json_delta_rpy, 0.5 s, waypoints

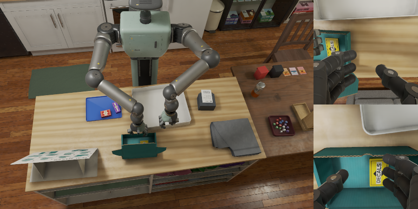R 579 -65 119, 1 0 -100, -8 100 0, 55, tips 0 -38 145, 23 35 147, 0 35 147, -23 35 146. L 582 123 258, 1 1 -100, 0 100 1, 31, tips 0 25 145, 23 -23 146, 0 -24 147, -23 -24 147. Base. Camera 1195 -40 1584, -49 7 -87, 6 100 4

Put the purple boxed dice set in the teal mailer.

{"right": {"position": {"x": -173.9, "y": -107.2, "z": -11.8}, "rotation": {"roll": 0.1, "pitch": 0.1, "yaw": 12.1}, "grip": 0.37, "thumb": {"thumb_x": 0.0, "thumb_y": 4.4, "thumb_z": -0.2}, "index": {"index_x": 0.0, "index_y": -3.7, "index_z": 0.1}, "middle": {"middle_x": 0.0, "middle_y": -2.4, "middle_z": 0.0}, "ring": {"ring_x": 0.0, "ring_y": -2.4, "ring_z": 0.0}}, "left": {"position": {"x": -0.4, "y": -0.8, "z": 0.3}, "thumb": {"thumb_x": 0.0, "thumb_y": 0.1, "thumb_z": 0.1}, "index": {"index_x": 0.0, "index_y": 0.7, "index_z": -0.1}, "middle": {"middle_x": 0.0, "middle_y": 0.2, "middle_z": 0.2}, "ring": {"ring_x": 0.0, "ring_y": -0.3, "ring_z": 0.1}}}
